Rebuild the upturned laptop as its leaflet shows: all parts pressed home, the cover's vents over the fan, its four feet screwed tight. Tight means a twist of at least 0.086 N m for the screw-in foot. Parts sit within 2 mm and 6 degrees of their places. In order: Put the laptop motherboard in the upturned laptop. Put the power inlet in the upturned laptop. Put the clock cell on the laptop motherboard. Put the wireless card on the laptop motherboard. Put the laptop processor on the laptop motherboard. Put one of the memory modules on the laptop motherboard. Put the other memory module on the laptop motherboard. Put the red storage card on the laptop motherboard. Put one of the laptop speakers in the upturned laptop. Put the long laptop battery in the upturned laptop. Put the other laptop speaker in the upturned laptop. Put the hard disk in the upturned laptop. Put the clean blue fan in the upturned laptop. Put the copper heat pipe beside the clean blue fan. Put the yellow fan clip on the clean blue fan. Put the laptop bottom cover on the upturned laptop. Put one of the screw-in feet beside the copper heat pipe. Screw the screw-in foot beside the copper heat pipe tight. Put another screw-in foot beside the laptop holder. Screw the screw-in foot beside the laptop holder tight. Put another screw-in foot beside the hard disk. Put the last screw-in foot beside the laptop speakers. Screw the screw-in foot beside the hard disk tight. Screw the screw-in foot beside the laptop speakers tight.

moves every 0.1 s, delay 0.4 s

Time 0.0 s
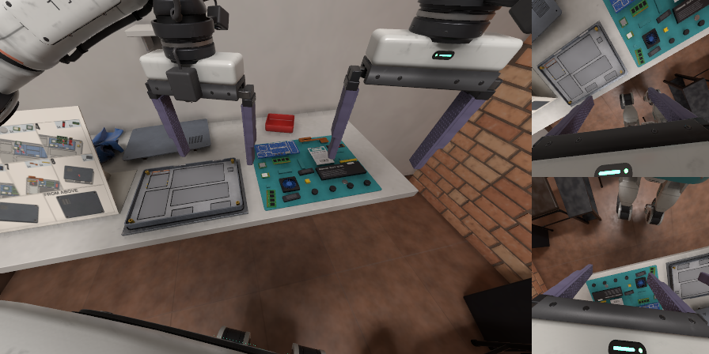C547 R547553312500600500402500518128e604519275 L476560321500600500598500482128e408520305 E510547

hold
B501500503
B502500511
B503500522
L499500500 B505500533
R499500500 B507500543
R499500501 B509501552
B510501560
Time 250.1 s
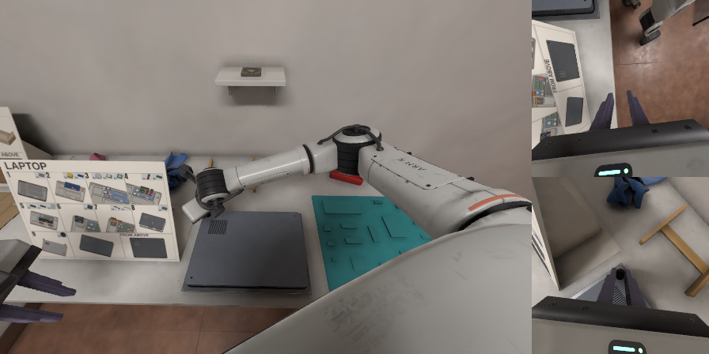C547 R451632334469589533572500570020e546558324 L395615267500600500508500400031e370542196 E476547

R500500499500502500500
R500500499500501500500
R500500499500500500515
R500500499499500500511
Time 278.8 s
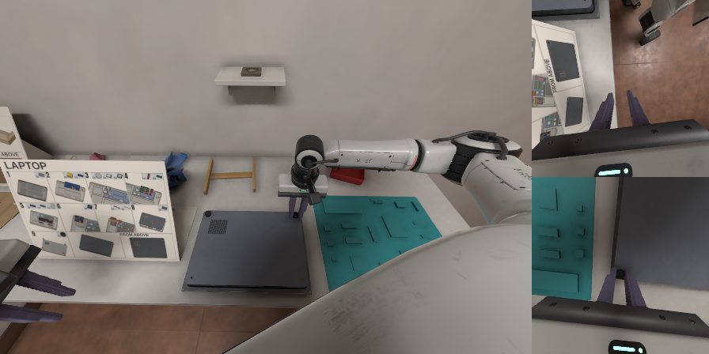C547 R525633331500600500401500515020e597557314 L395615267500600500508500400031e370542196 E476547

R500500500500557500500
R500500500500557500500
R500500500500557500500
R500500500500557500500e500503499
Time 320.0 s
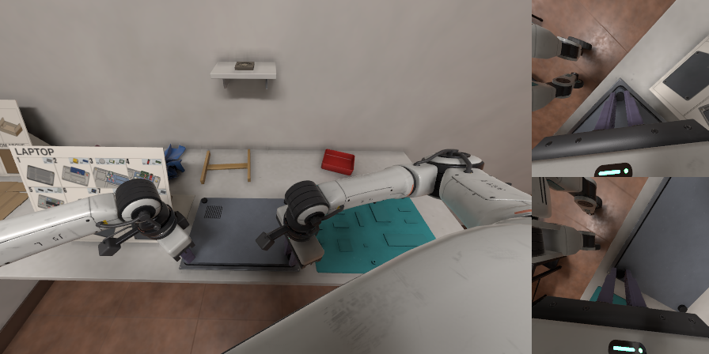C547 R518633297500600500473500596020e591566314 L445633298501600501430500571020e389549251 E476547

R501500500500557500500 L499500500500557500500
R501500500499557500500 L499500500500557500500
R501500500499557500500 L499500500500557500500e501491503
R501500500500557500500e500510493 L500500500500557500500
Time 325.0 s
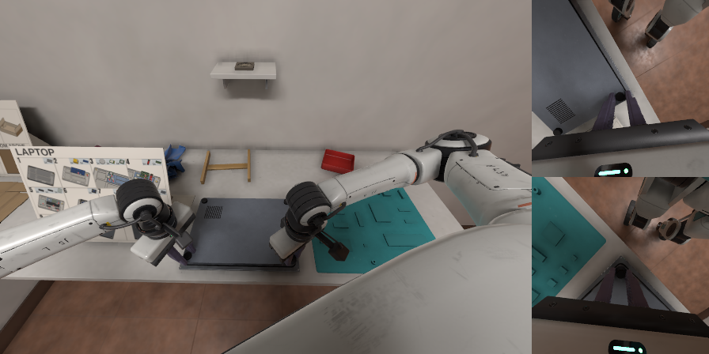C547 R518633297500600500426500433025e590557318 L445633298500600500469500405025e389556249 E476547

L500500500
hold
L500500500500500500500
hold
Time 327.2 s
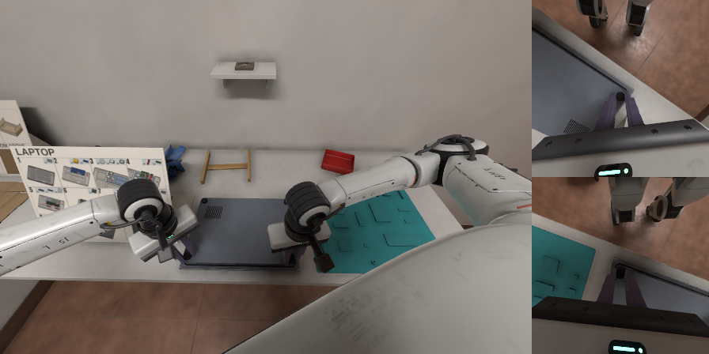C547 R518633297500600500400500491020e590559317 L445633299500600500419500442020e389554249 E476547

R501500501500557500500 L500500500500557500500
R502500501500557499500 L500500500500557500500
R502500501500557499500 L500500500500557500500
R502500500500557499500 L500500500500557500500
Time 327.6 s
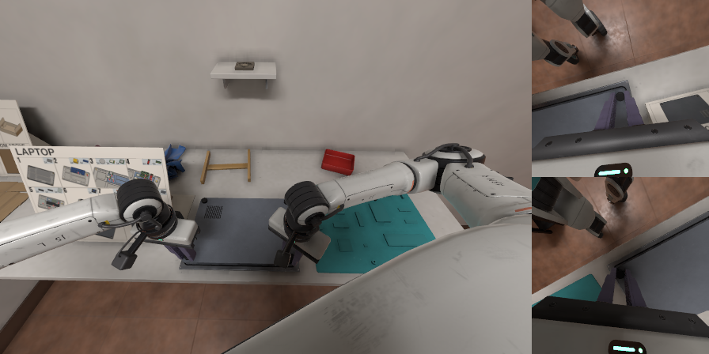C547 R518633297500600500428500570020e591563315 L445633298500600500403500524020e389551251 E476547

R502500500500557499500e501508495 L500500500500557500500e500491504
R502500500500557500500 L500500500500557500500
R502500500500557500500 L500500500500557500500
R501500500499557499500 L500500500500557500500
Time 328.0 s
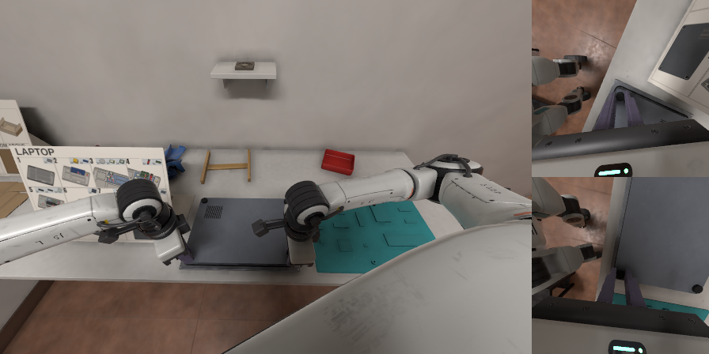C547 R518633297500600500507500600020e592568312 L445633298500600500456500590020e389548251 E476547

R501500499499557499500 L500500500500557500500
R501500499500557500500 L500500500500557500500
R501500499500557500500 L500500500500557501500
R501500499500557500500 L500500500500557501500
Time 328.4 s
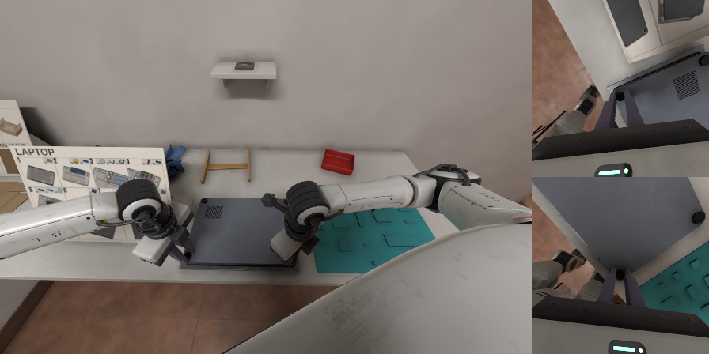C547 R518633297500600500580500560020e592572310 L445633298501600500539499592020e389545252 E476547

R500500499500557500500e499511492 L500500500500557500500
R500500499500557500500 L500500500500557500500
R500500499500554500500 L500500500500555501500e502494503
R500500500500542500500 L500500500500543500500
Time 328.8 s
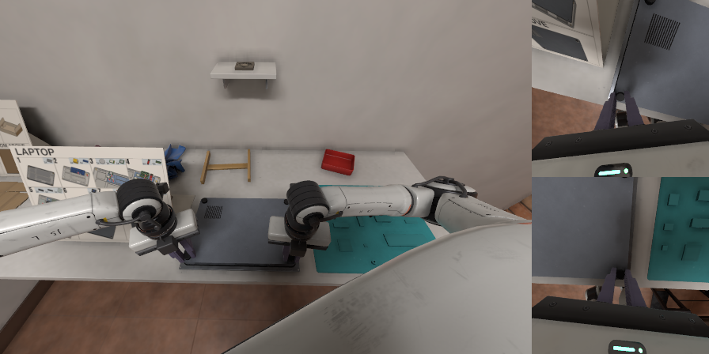C547 R518633297500600500597500477020e592578306 L445633298500600500596500530020e390543253 E476547

R500500500500528500500 L500500500500528500500
R500500500500514500500 L500500500500514500500
R500500500500505500500
hold
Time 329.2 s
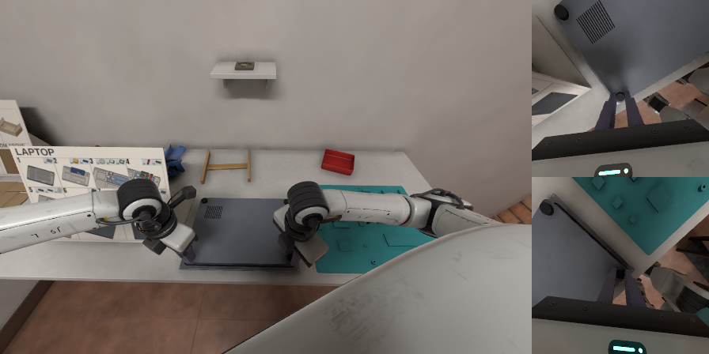C547 R518633297500600500550500413020e591583302 L445633298500600500587500450020e390541253 E476547

hold
R500500500500499500515 L500500500500500500515
R500500500500499500505 L500500500500500500505
hold
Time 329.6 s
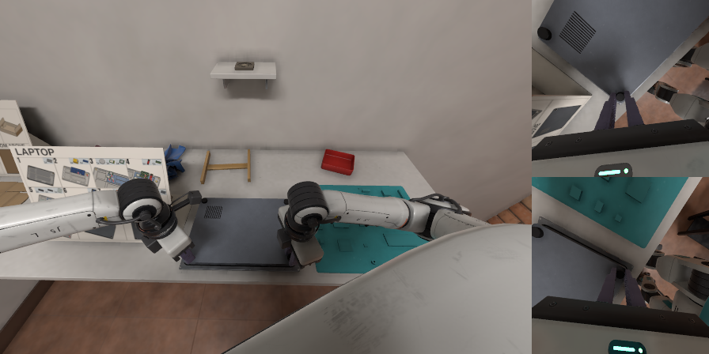C547 R518633297500600500532500405020e591586300 L445633298500600500576500435020e390541254 E476547

hold
hold
hold
R500500500500496500500 L500500500500497500500
R500500500500476500500 L500500500500482500500
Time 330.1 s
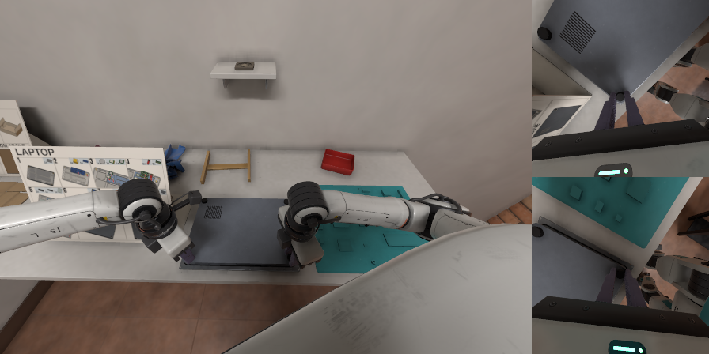C547 R518633297500600500533500406025e591586300 L445633298500600500576500435023e390541254 E476547

R500500500500453500500 L500500500500466500500
R500500500500443500500 L500500500500459500500e500500500
R499500500500442500500 L500500500500458500500
R500500500499441500500 L500500500500458500500
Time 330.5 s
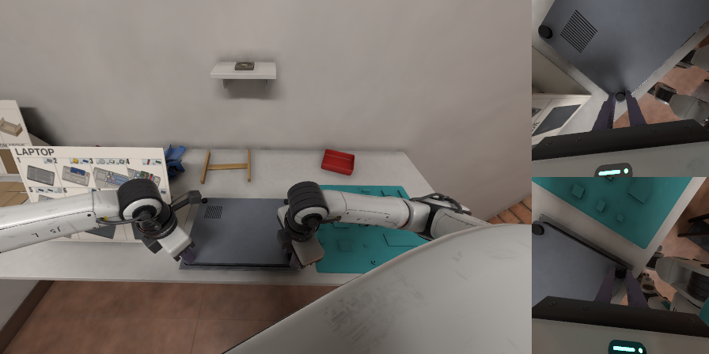C547 R518633297500600500540500408025e591585300 L445633298500600500579500439025e390541254 E476547

R500500500499441500500 L500500500500457500500
R500500500500441500500 L500500500500457500500
R500500500500442500500 L500500500500458500500
R500500500500442500500 L500500500500458500500
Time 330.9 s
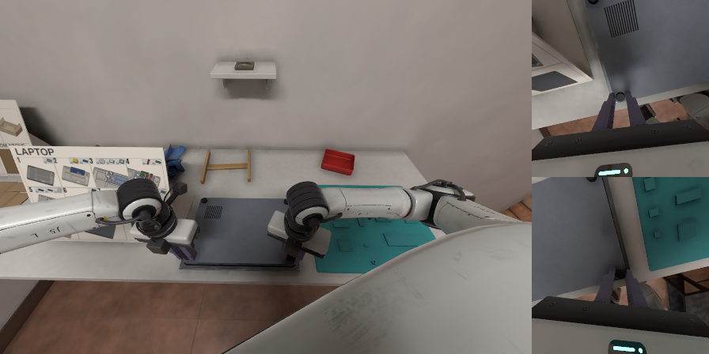C547 R518633297500600500595500469025e592580305 L445633298500600500600500496025e390541253 E476547

R500500500499441500500 L500500500500457500500
R500499500499441501500 L500500500500457500500
R500499500500441501500 L500500500500458500500e500500500
R500500499500441500500 L500500500500458500500
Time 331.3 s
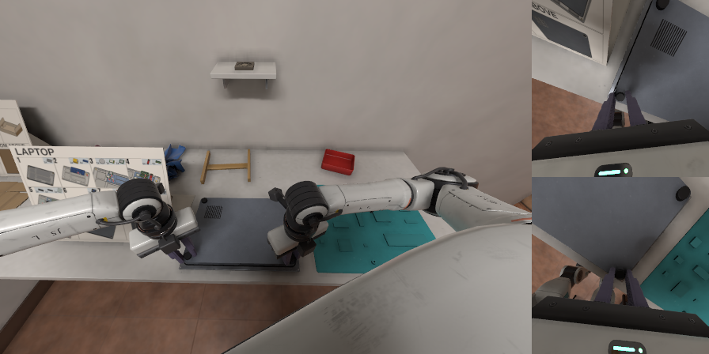C547 R518633297501600500584500554025e592574309 L445633298500600500582500557025e390543253 E476547

R500500500500441500500 L500500500500457500500
R500500500500441500500e499487507 L499500500500457500500
R500500500500444500500 L500500500500459500500
R500500500500456500500 L500500500500469500500
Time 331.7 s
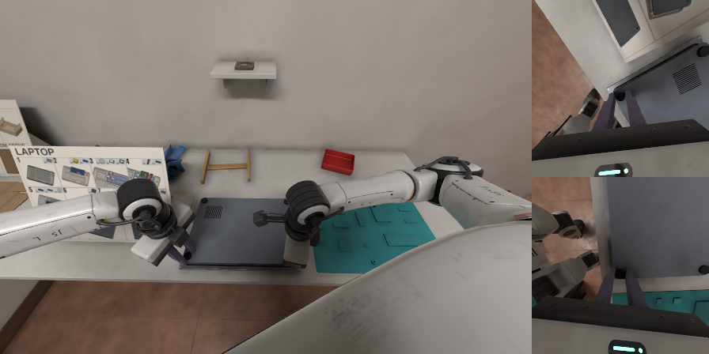C547 R518633297500600500510500600025e592569312 L445633298500600500531500595025e389544252 E476547

R500500500499471500500 L500500500500480500500
R500500500499486500500 L500500500500489500500
R500500500500496500500
hold
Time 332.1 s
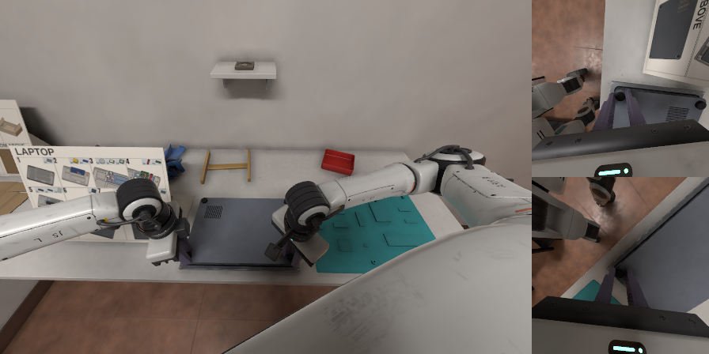C547 R518633297500600500432500573025e591564315 L445633298500600500470500595025e389546252 E476547

hold
R500500500500500500492 L500500500500501500492
hold
hold
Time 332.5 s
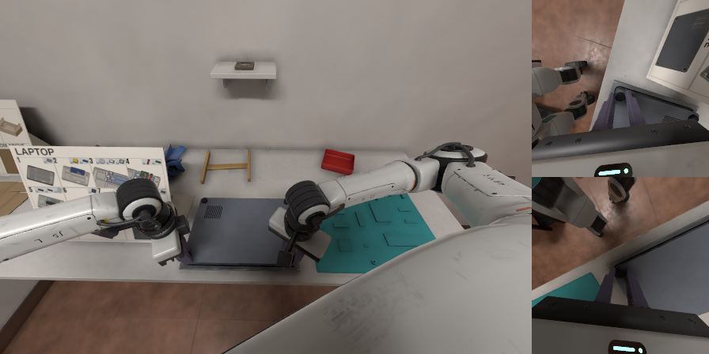C547 R518633297500600500419500559025e591563315 L445633298500600500457500590025e389547252 E476547

hold
R501500500500500499493
L500500500500500500492
R501500500500500500492
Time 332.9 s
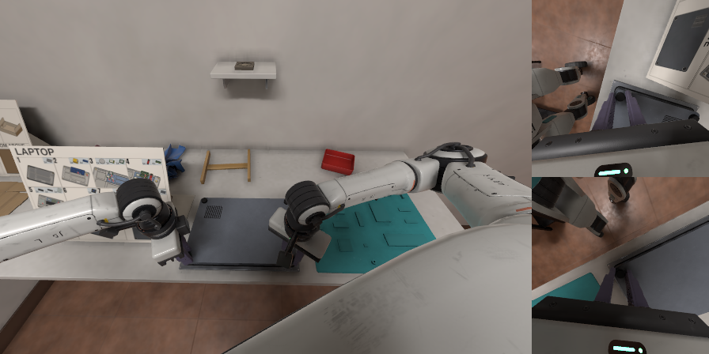C547 R518633297500600500419500559025e591563315 L445633298500600500458500591025e389547252 E476547

L500500500500500500492
R501500500500513500500 L500500500500508500500
R501500500500535500500 L500500500500523500500
R501500500500550500500 L500500500500534500500
R501500500500555500500 L500500500500537500500
